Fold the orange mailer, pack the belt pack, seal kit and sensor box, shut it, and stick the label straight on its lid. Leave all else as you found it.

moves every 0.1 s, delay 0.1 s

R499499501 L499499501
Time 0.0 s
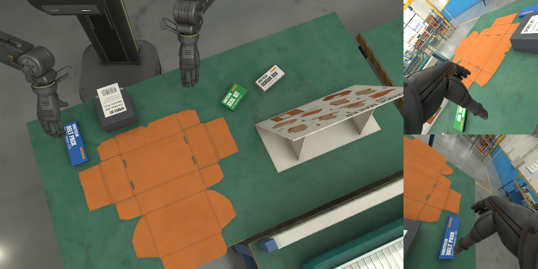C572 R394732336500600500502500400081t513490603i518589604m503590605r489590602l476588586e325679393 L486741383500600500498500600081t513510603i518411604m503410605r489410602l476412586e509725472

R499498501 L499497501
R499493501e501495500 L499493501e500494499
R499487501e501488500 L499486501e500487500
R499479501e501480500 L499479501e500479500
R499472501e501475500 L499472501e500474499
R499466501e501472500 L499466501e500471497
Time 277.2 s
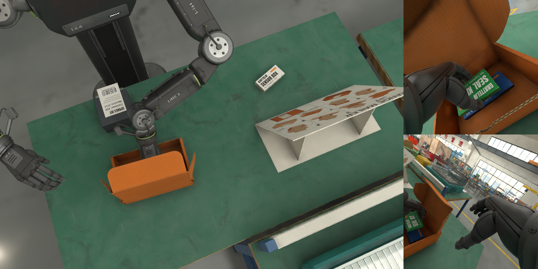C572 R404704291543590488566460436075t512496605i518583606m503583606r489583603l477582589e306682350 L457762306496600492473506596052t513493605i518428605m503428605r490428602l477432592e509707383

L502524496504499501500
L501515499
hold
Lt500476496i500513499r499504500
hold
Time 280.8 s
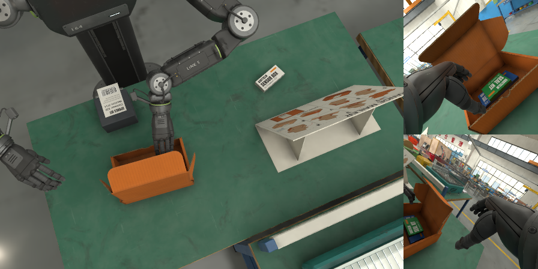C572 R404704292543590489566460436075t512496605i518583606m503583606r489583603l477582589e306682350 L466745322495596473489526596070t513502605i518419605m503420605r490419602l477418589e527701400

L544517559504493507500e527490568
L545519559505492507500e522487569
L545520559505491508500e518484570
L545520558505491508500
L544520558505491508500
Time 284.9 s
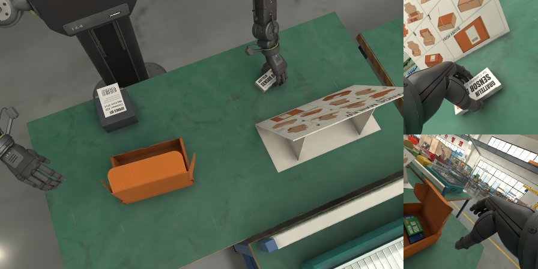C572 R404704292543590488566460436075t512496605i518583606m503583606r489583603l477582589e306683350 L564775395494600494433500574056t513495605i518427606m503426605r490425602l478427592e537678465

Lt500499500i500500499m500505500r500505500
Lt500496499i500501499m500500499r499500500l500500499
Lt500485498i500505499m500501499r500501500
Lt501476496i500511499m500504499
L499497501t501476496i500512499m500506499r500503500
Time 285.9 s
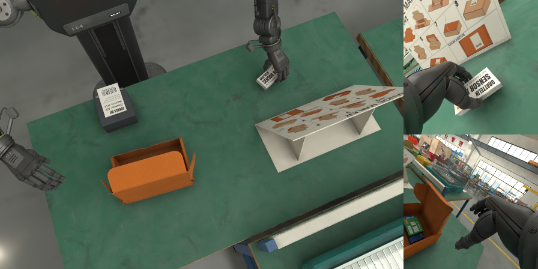C572 R404704292543590488566460436075t512496605i518583606m503583606r489583603l477582589e306683350 L565769395494600494433500574044t513490605i517433605m503433605r489433602l477438591e536673467

hold
L499491501
hold
hold
hold
hold
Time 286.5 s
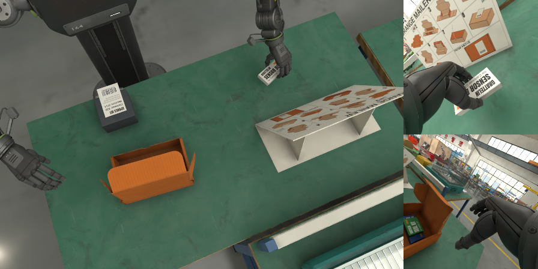C572 R404704292543590488566461436075t512496605i518583606m503583606r489583603l477582589e306683350 L564760395494600494433500574044t513490605i517434605m503433605r490433602l477438591e535667469

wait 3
L498500501
hold
hold
L499499500
hold
hold
L485496491498503500500
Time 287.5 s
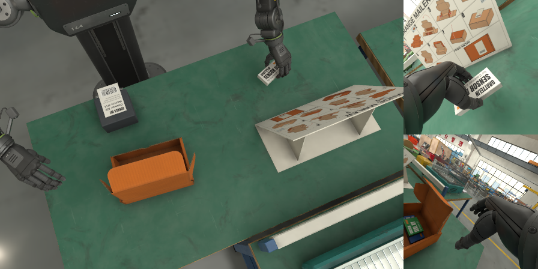C572 R404704292543590488566460436075t512496605i518583606m503583606r489583603l477582589e306683350 L564760395494600494433500574044t513490605i517434605m503433605r490433602l477438591e535667469

L470493481495506500500
L455490470492508500500
L447488465489509501500
L442487462488510501500
L441487461488510501500
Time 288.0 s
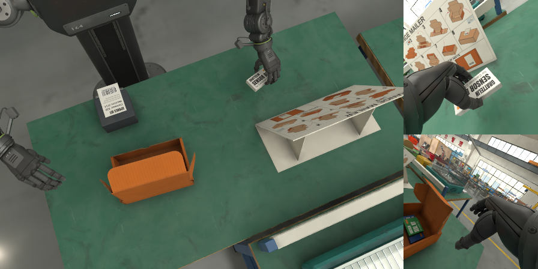C572 R404704292543590488566460436075t512496605i518583606m503583606r489583603l477582589e306683350 L551758386493599487439506579044t513490605i517434605m503433605r490433602l477438591e535669469

L440487460488511501500
L440487459489511501500
L440487459489511501500
L440488459490511500500
L440489459492511500500
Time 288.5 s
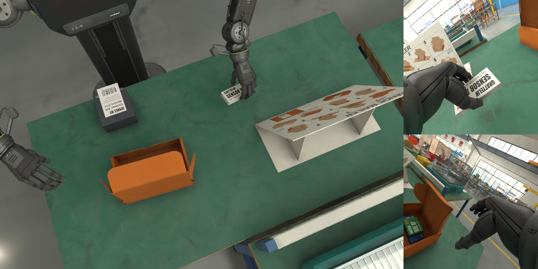C572 R404704292543590488566460436075t512496605i518583606m503583606r489583603l477582589e306683350 L531753371490596475450517585044t513490605i517434605m503433605r490433602l477438591e537676465

L441489458493511499500e506533464
L441490457494511498500e505535460
L441490457495511497500
L440491457497511496500
L440492457498511495500
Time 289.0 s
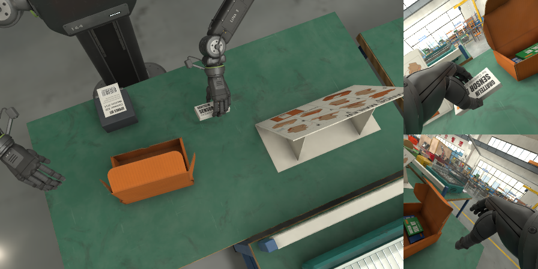C572 R404704292543590488566460436075t512496605i518583606m503583606r489583603l477582589e306682350 L506749352487594467464526590044t513490605i517434605m503433605r490433602l477438591e539690452

L440492456499511494500
L441493456499511494500e486531434
L441493455500511494500e482526431
L440494455500511494500e477521429
L441495455501510493500t499475495i501514498m500507499r500503500
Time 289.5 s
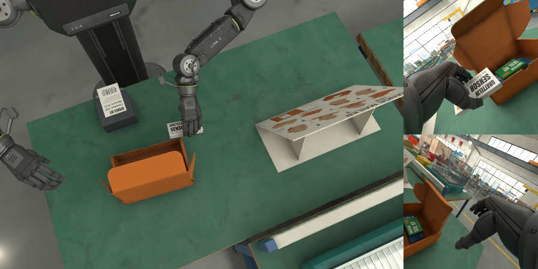C572 R404704292543590488566461436075t512496605i518583606m503583606r489583603l477582589e306682350 L483747334490594468479529593044t513490605i517434605m503433605r490433602l477438591e536703428

L442497455502509494500
L448504456505504495500
L455512458508498497500
L466520463510492499500e457511447
L475525467512488501500e459509456
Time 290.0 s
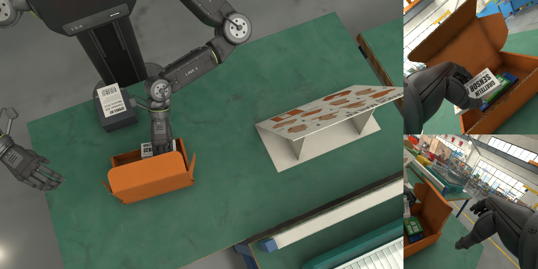C572 R404704291543590488566461436075t512496605i518583606m503583606r489583603l477582589e306682350 L465748318494596474489526596044t512490605i519434605m503433606r490433602l477438591e523710402

L484529471513487502500
L490531474514488503500
L496531479513492503500
L500530483512495503500
L502526489t501475495i499514497l500502500
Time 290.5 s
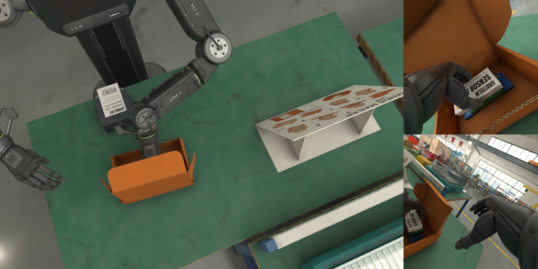C572 R404704291543590488566460436075t512496605i518583606m503583606r489583603l477582589e306682350 L457760306494600492474506596044t512490605i519434605m503433606r490433602l477438591e508713387

L503521494505499502500
L502514498
hold
L500503502500500500500
hold
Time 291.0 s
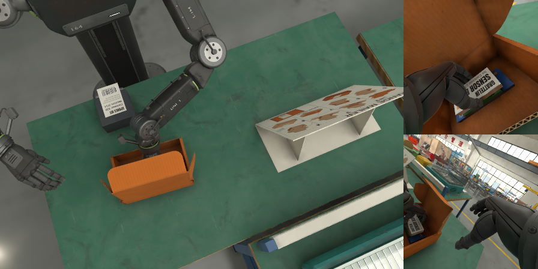C572 R404704292543590488566460436075t512496605i518583606m503583606r489583603l477582589e306682350 L458767304492600498472500596044t512490605i518434605m503433605r490433602l477438592e504715385

hold
hold
L501499501
hold
hold
L502499501
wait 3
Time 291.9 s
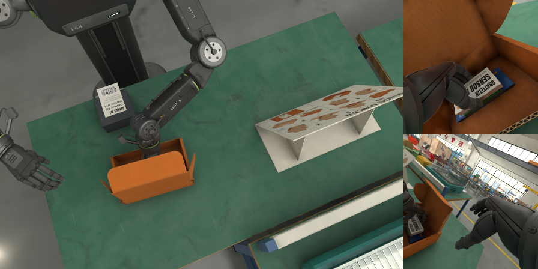C572 R404704291543590489566460436075t512496605i518583606m503583606r489583603l477582589e306682350 L458767304493600498472500596044t513490605i518434605m503433605r490433602l477438592e504715385

hold
Lt501487498i500507499m500504499r500502500l500501500
Lt500501500i500501500m500501500r500501500l500500499
Li500499500m500499500r500499500l500499500
Lt500501500i500498500m500498500r500498500l500497500
Lt500501500i500497500m500497500r500497500l500497501
Li500497500m500497500r500496500l500497500
Lt500506500i500492500m500492500r500492500l500489500
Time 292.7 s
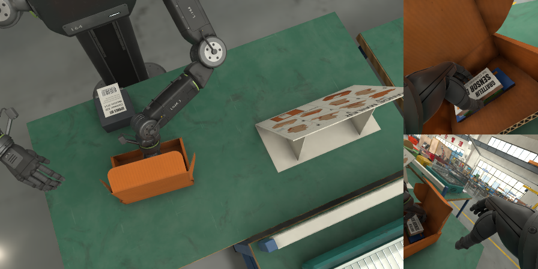C572 R404704291543590489566460436075t512496605i518583606m503583606r489583603l477582589e306682350 L458767304493600498472500596050t513493604i518431605m503431606r490431602l477436592e504715385

Lt500505500r500493500l500489500
Ll500490499
Lt500501500
L500493503499500500500l500498499
L499482505496500499500
